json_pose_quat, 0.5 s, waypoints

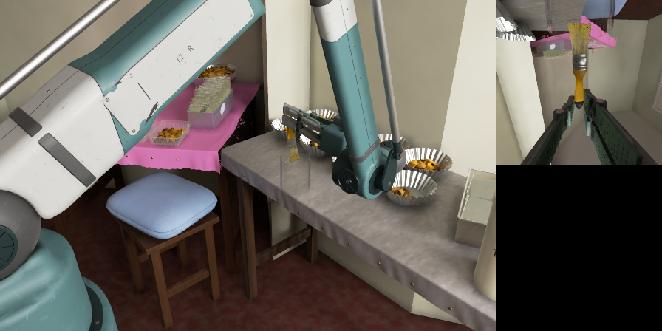R 825 350 934, -11 99 11, -99 -11 4, 21. Camera 44 -505 1412, 51 71 -48, 79 -60 -5
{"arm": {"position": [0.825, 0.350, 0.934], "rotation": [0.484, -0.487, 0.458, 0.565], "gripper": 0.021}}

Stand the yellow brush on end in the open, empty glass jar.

{"arm": {"position": [0.826, 0.354, 0.866], "rotation": [0.481, -0.492, 0.458, 0.563], "gripper": 0.013}}
